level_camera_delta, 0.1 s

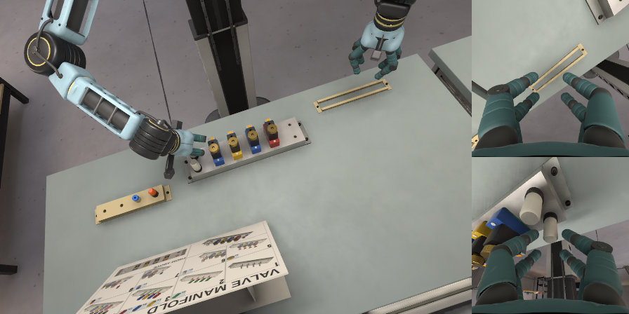R -223 673 376, 10 90 42, -97 0 22, 33, tips 18 -24 131, 19 25 131, -19 23 131, -19 -23 131. L 268 590 522, 0 100 -1, -90 0 43, 35, tips 18 26 131, 19 -26 131, -19 -26 131, -19 26 131. Base. Camera 763, -12 89 43, 99 14 0

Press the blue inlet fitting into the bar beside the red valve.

R498485499500498500501t501500500i500501500m500501500r500499500 L500500500500500500501t500500500i500499500m500500500r500500500 B500500500
